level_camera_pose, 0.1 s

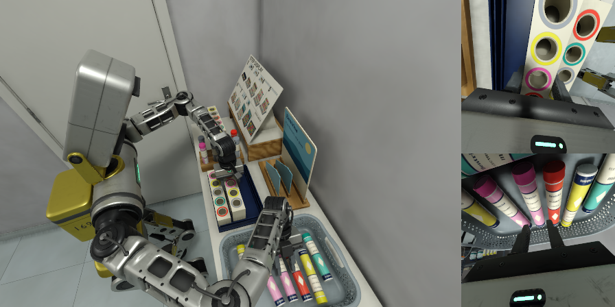R 115 705 198, 12 85 -52, 97 0 24, 34. L -52 706 520, 2 100 -9, -97 0 -23, 51. Base. Camera 791, -5 70 71, 100 8 0
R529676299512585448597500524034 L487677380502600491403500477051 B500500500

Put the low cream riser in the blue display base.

L487678380502600491403500477041
